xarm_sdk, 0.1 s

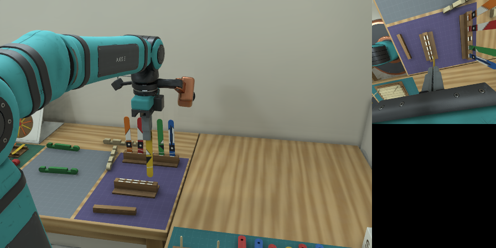R 458 -126 174, 0 0 -100, 98 -18 0, 1. Camera -426 -215 594, 92 -2 -40, -1 -100 1
arm.set_servo_cartesian([458.3, -126.2, 173.8, -179.9, -0.2, 79.6])
arm.set_gripper_position(9)

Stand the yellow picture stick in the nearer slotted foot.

arm.set_servo_cartesian([444.1, -126.6, 170.9, -179.8, -0.5, 79.6])
arm.set_gripper_position(0)
